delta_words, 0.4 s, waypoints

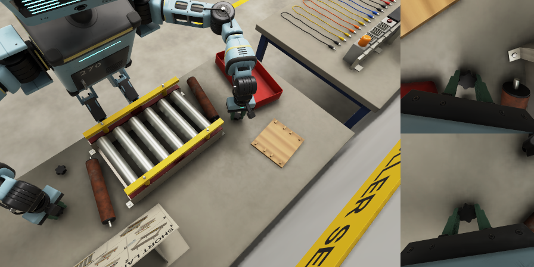R -483 899 174, 0 100 0, 41 0 91, 33. L 192 898 591, 1 100 0, -99 1 -13, 33. Base. Camera 1716, 3 87 49, 100 -3 0

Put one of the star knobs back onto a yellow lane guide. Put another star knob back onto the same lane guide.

R right 37 up 59 away 10 ccw 22 close 10 L left 23 up 87 near 23 ccw 24 close 10 B500500500
